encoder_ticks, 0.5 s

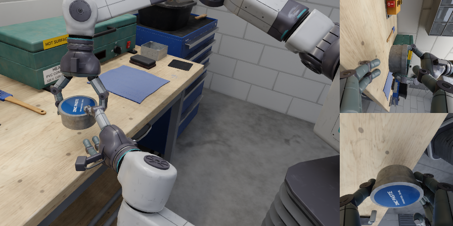R joints -51 131 33 68 -39 67 19, 647 -380 995, 6 30 -95, -93 37 6, 76, tips 0 -49 145, 12 42 147, -12 47 147. L joints 57 -3 -62 58 -74 21 -66, 630 -305 998, 34 -93 -15, 5 -15 99, 65, tips 0 42 145, 12 -40 147, -12 -40 147. Torso joints 246. Camera 663 201 1366, -35 -77 -53, -94 33 13
1469,3536,2424,2826,1605,2808,2259,76,0,-49,145,12,42,147,-12,47,147,2698,2009,1345,2713,1201,2283,1292,65,0,42,145,12,-40,147,-12,-40,147,246

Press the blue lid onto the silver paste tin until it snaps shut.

1471,3536,2424,2828,1605,2808,2261,61,0,-37,145,12,32,146,-12,38,146,2727,1855,1403,2504,1255,2305,1152,30,0,23,146,12,-22,147,-12,-22,147,246
